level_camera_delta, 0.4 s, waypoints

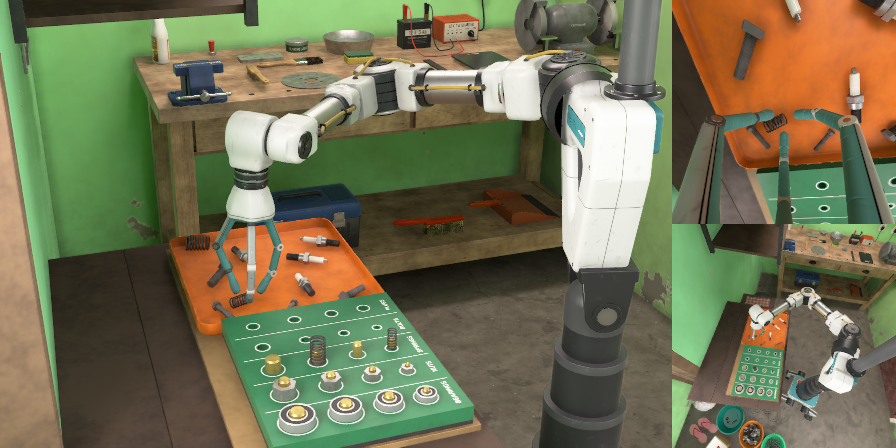R -161 786 1438, -6 100 -5, 92 4 -38, 35, tips 0 -24 199, 20 12 200, -21 12 200. Base. Camera 825, 0 41 91, 100 1 0

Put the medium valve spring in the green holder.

R500511500500500500501i500500500m500500500 B500500500
